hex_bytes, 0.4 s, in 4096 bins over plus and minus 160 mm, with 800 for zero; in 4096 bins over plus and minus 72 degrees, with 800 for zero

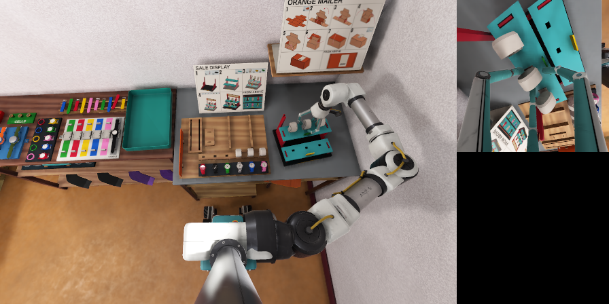R 421 1000 540, -3 100 4, -74 1 -67, 48, tips 0 -30 200, 26 15 199, -26 15 199. Base. Camera 1155, -1 93 36, 100 1 0

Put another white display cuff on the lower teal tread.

8087FC6FB800800800BA2800800800800800800800800800800800800
